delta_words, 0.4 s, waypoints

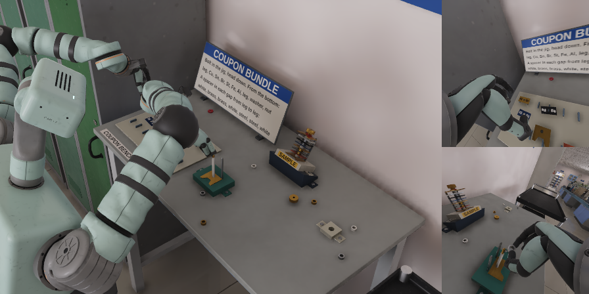R -34 826 1050, 34 91 26, 61 0 -79, 4, tips 15 27 90, 15 48 92, 6 37 56. L -219 782 1300, 37 93 -2, -4 0 -100, 35, tips 13 -7 93, 13 -72 94, 5 -36 62. Base. Camera 937, 0 61 79, 100 0 0

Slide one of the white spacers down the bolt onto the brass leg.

R right 12 down 9 away 5 tipnear 2 tipright 3 close 4t501503499i500497498m500500500 L right 0 open 1t500500500i500499501m500500500 B500500500
